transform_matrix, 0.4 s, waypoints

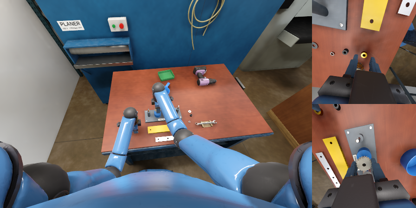R 572 -16 109, -1 0 -100, 99 11 -1, 44. L 432 145 54, -1 0 -100, -99 -11 1, 36. Base. Head 0 55. Camera 103 -1 845, 57 0 -82, 0 -100 0
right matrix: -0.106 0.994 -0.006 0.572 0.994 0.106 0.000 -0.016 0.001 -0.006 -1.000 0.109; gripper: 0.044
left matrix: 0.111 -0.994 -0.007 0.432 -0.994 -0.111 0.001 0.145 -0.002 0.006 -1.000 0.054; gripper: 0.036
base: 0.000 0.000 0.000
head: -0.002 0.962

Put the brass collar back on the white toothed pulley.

right matrix: -0.106 0.994 -0.005 0.572 0.994 0.106 0.000 -0.016 0.001 -0.005 -1.000 0.109; gripper: 0.034
left matrix: 0.112 -0.994 -0.003 0.432 -0.994 -0.112 0.001 0.146 -0.002 0.003 -1.000 0.051
